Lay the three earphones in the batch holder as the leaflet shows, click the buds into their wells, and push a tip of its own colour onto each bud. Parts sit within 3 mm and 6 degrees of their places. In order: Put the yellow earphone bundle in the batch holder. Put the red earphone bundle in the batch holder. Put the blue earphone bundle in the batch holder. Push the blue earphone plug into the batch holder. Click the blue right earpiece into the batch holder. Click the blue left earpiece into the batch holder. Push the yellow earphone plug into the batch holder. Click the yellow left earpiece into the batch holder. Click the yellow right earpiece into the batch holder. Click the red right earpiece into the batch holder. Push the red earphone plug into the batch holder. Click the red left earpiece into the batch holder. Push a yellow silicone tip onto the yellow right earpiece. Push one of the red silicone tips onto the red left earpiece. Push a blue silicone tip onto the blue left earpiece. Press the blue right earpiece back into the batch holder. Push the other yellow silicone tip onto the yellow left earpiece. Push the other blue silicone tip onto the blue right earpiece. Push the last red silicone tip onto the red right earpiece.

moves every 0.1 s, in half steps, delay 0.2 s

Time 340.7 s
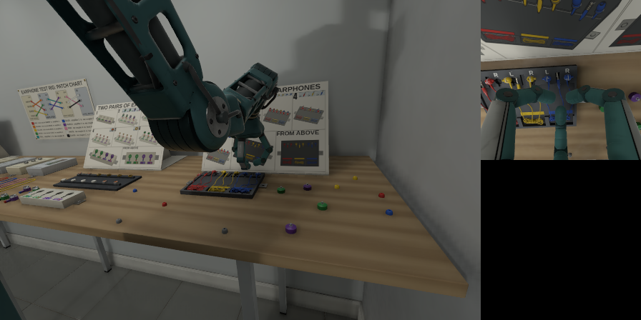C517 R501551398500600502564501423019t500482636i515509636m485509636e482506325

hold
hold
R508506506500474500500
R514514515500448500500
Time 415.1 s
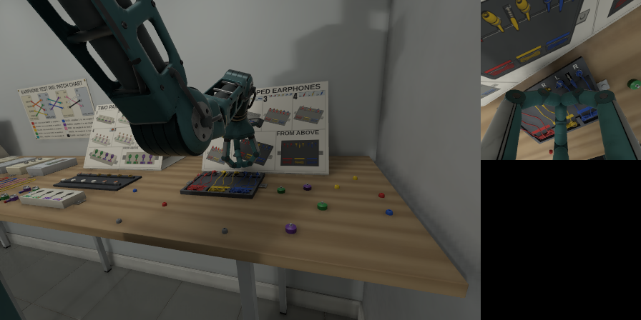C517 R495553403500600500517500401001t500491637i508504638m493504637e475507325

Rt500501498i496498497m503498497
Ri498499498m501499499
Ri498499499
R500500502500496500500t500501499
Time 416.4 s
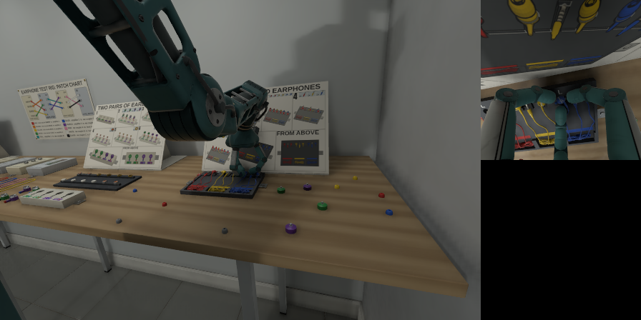C517 R497561406500600500550500413021t500482637i517510637m484509637e480504330

hold
R500502500t500501500i499499500m501500500
hold
Rt500503500i497498500m503499500
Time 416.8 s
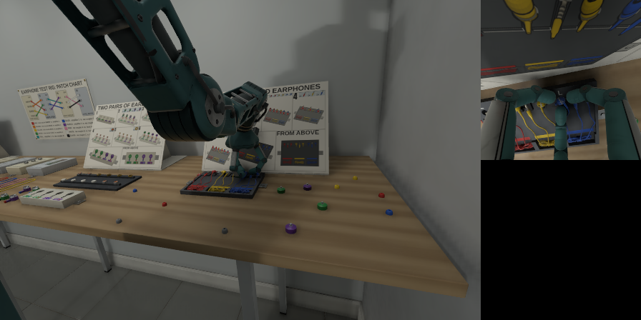C517 R497561406500600501550500413021t500482636i516509636m484509636e480504330

Rt500505500i496498500m504498500
Ri496498500m504498500
Rt500504500i496498500m504498500
Rt500504500i496498500m504498500
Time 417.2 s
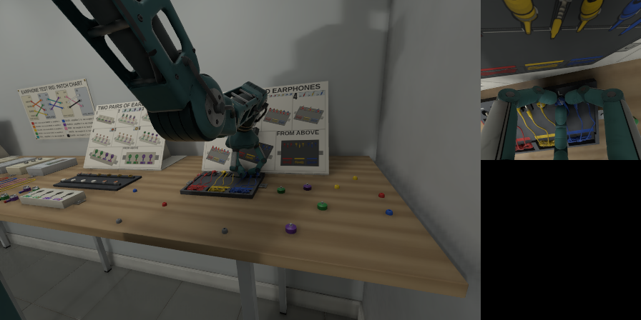C517 R497561406500600501550500413015t500485636i514508636m486508636e480504330

Rt500502500i501500500m504498500
Rt500500499i499499499m501500499
Rt500501498i496498497m503498497
hold
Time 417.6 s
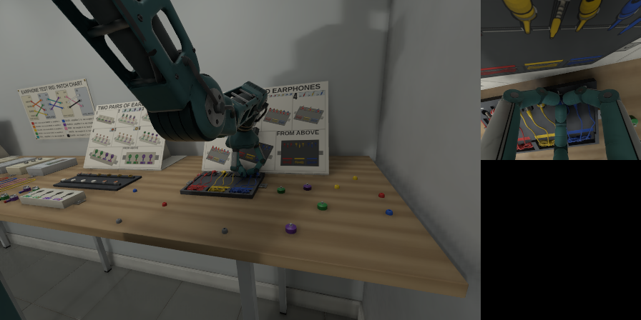C517 R497561406500600501550500413008t500489637i511507637m489506637e480504330

hold
R498494500500512500500
R498488500500526500500
R496488501500538500500t500501500i497498499m502499499
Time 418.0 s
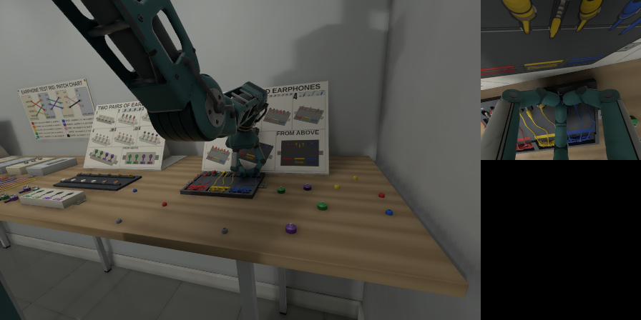C517 R497561406500600500550500413008t500489635i511506636m490506636e480504330

R494492500500542500500
R490496501500540500500
R490500501500534500500
R494502501500520500500
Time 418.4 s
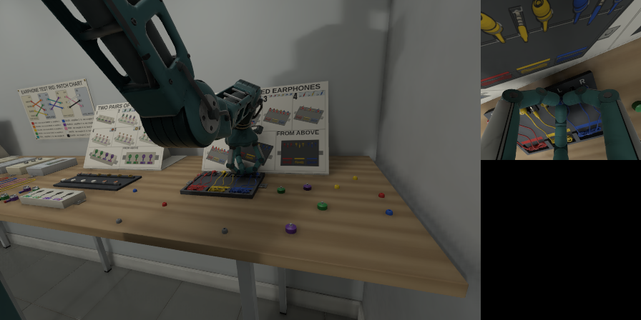C517 R496559406500600500528500404008t500488636i511506637m489506636e477506327

R498506500
R500506500
R500504500
hold
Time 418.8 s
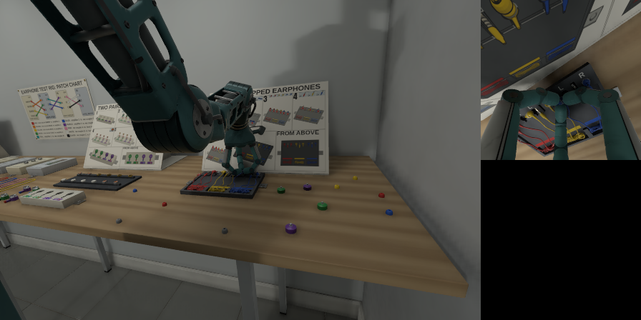C517 R495559406500600500512500401008t500488636i511506637m489506636e475507326

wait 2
Ri499499499m501500500
Rt500499500i499500500
Ri501501500m499501500
Rt500498500i502501500m498501500
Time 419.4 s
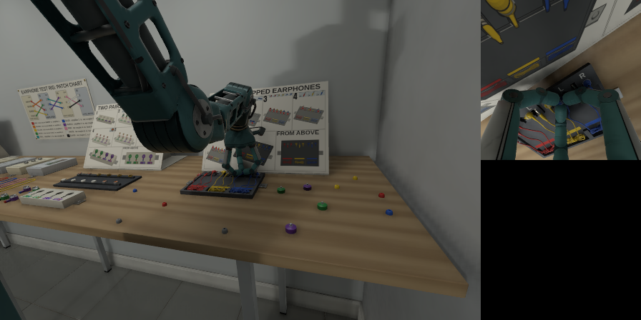C517 R495560406500600500512500401008t500488636i511506637m489506636e475507326

Rt500497500i503502500m497501500
hold
Rt500498500
hold
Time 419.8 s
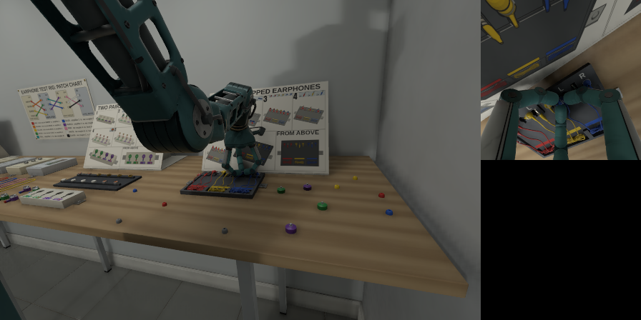C517 R495560406500600500512500401012t500486636i513507637m488507636e475507326

Rt500499500
hold
Rm499500500
hold
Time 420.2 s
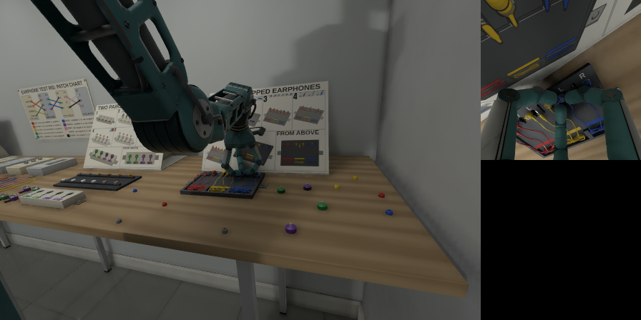C517 R495560406500600500512500401015t500484636i514508637m487508636e475507326

hold
hold
hold
R500492500
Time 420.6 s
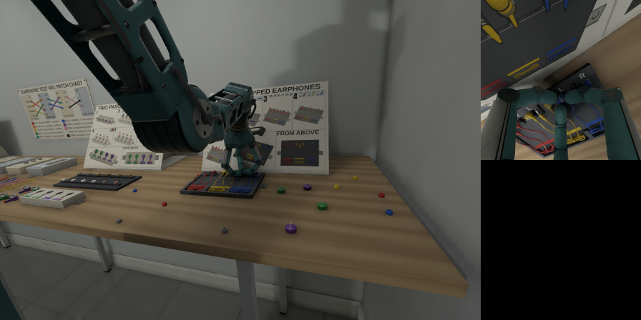C517 R495560406500600500512500401016t500484636i514508637m486508636e475507326

R500484498
R500486498
hold
R500500500
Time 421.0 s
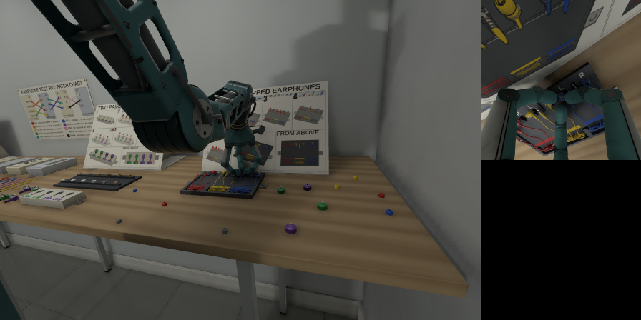C517 R495558406500600500512500401016t500484636i514508637m486508636e475507326

hold
R500498500t500503500i497498499m502499500
R498484499500498500500t500501500i498499499m501499499
R492472494500496500500t500502499i496498498m504498498
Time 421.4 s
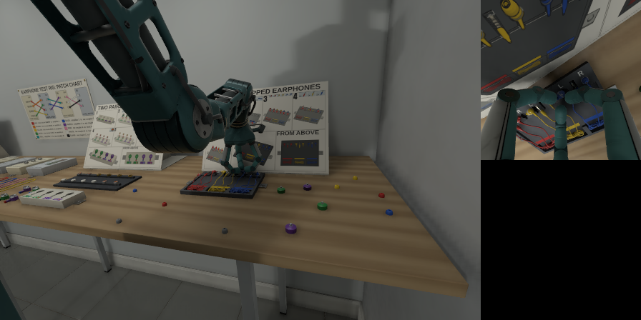C517 R495558406500600500512500401016t500484636i514508637m486508636e475507326

R485476489500494500500t500503500i497498500m503498500
R482488488500492500500t500501499i498499499m502499499
R489496490t500501501i499500501m500500501
Rt500500501i499499500m501500500
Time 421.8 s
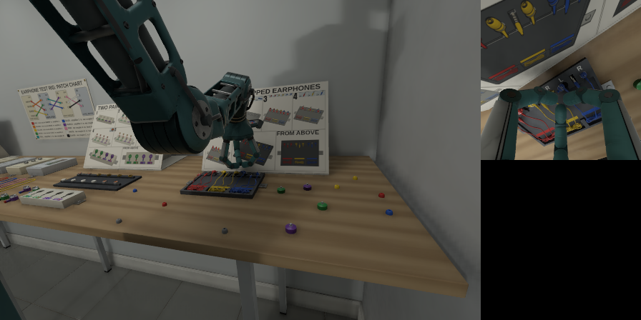C517 R493554405500600501514501401009t500487636i511506636m489506635e475507326

R500500500t500502499i497498498m503498498
Rt500501500i499500500m500500501
Rt500502499i498499499m502499499
R500500500t500500501i502501502m499500502
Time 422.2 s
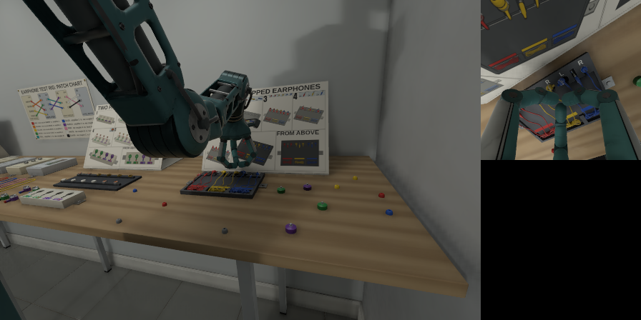C517 R492553404500600500517501401006t500488636i509505636m490506635e474508325

hold
hold
R515508511500480500500t500494500i506503500m495503500
R528518520500462500500m494503500
R525528516500468500500t500495500i505503500
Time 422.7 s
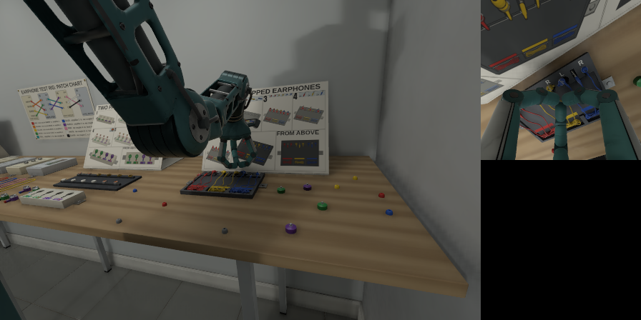C517 R492553404500600500518500402006t500488636i510506637m490506637e474508325

R512534507500484500500
R502528501
R500516500
R500508500
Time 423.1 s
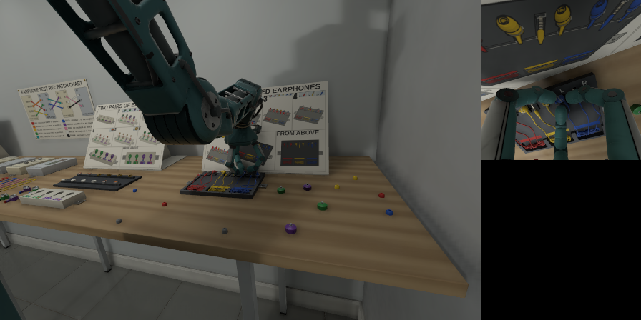C517 R496560407500600500536500407019t500483636i515509637m485509637e478505329

R500506500
hold
hold
Rt500505500i496498500m504498500
hold
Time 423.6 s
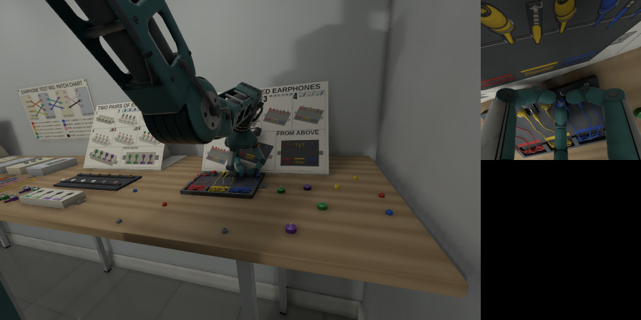C517 R496561407500600500536500407019t500482636i515509636m485509636e478504329

Rt500505500i496498500m504498500
Rt500504500i496498500m504498500
Rt500500499i499499499m501499499
Rt500501498i497498497m503498497
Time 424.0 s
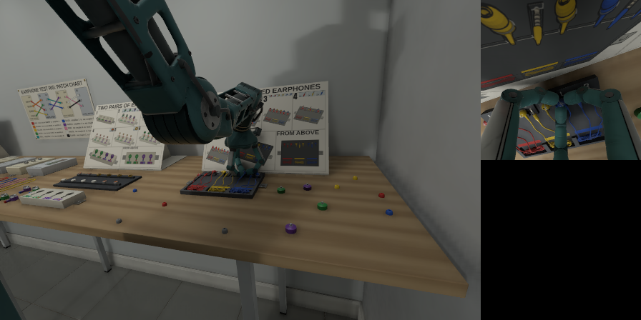C517 R496561407500600500536500407011t500487636i512507636m488507636e478504329

hold
Ri497499498m503499498
Ri498499499m502499499
Rt500501500
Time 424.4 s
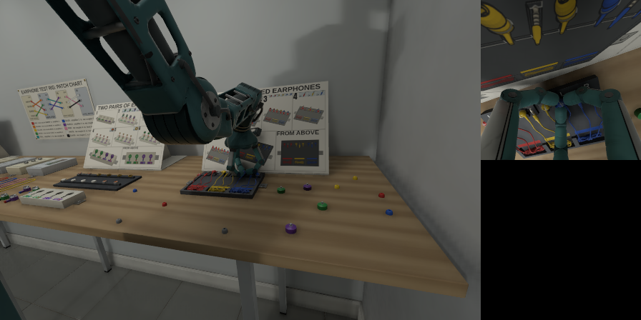C517 R496561407500600500536500407010t500487635i512507635m488507635e478504329

hold
R500498498500508500500
R498492499500522500500
R496492499500532500500
R495494497500534500500
R495502495500526500500
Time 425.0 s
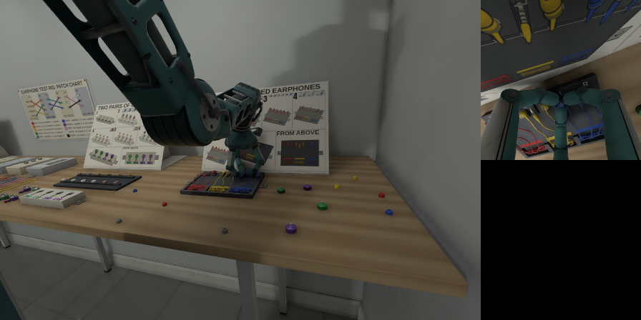C517 R496561407500600500530500405010t500487636i512507636m488507636e477505328

R497504497t500501499
R500506498500504500500
hold
R500502500t500502499i497498498m503498498
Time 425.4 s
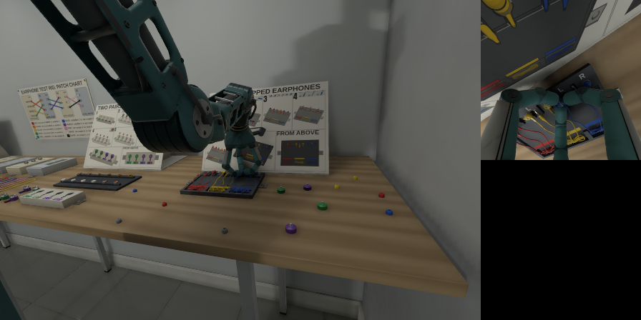C517 R495560406500600500512500401010t500487636i512507636m488507636e475507326

hold
hold
hold
Rt500501500i498499499m502499499
